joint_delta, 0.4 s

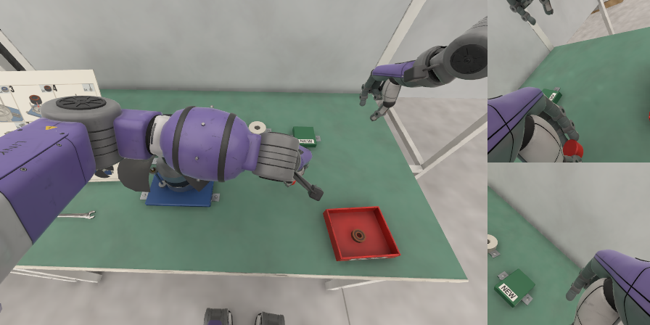R joints 86 64 -71 104 65 -61 29, 530 -268 203, 0 0 -100, 97 23 0, 22, tips 15 21 124, 15 73 126, 7 43 74, -10 40 66. L joints 83 17 -97 110 30 -70 71, 396 -99 75, 0 0 -100, -85 53 0, 17, tips 15 -30 124, 24 -62 125, 7 -63 125, -10 -42 56. Torso joints 504. Base. Head 4 55. Camera 114 5 537, 57 4 -82, 8 -100 0

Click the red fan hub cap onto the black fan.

R500500500501499499501500t500500500i500499500m500501499r500500500 L600539579590638428472484t501488497i499506498m500506498r500499500 B500500500
